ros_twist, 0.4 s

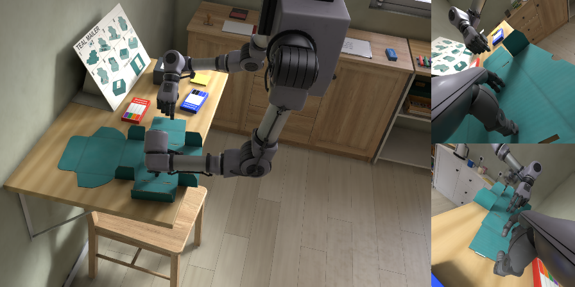R 382 -236 1009, -3 17 -99, 6 98 17, 18, tips 15 24 108, 23 69 110, 5 43 74, -11 40 66, -27 38 59. L 392 26 997, 8 0 -100, -4 100 0, 80, tips 14 1 125, 25 -96 125, 5 -91 125, -11 -41 64, -27 -38 58. Base. Camera 232 1193 2133, -2 -76 -66, -99 -6 10

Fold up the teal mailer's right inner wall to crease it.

right_twist: {linear: {x: 0.008, y: -0.020, z: -0.026}, angular: {x: -0.01, y: 0.00, z: -0.01}}
right_gripper: {position: 0.018}
right_thumb: {thumb_x: 0.000, thumb_y: 0.000, thumb_z: 0.000}
right_index: {index_x: 0.000, index_y: 0.000, index_z: 0.000}
right_middle: {middle_x: 0.000, middle_y: 0.000, middle_z: 0.000}
right_ring: {ring_x: 0.000, ring_y: 0.000, ring_z: 0.000}
right_little: {little_x: 0.000, little_y: 0.000, little_z: 0.000}
left_twist: {linear: {x: 0.000, y: 0.000, z: 0.000}, angular: {x: 0.00, y: 0.00, z: 0.00}}
left_gripper: {position: 0.078}
left_thumb: {thumb_x: 0.000, thumb_y: 0.000, thumb_z: 0.000}
left_index: {index_x: 0.000, index_y: 0.000, index_z: 0.000}
left_middle: {middle_x: 0.000, middle_y: 0.000, middle_z: 0.000}
left_ring: {ring_x: 0.000, ring_y: 0.000, ring_z: 0.000}
left_little: {little_x: 0.000, little_y: 0.000, little_z: 0.000}
cmd_vel: {linear: {x: 0.000, y: 0.000}, angular: {z: 0.000}}
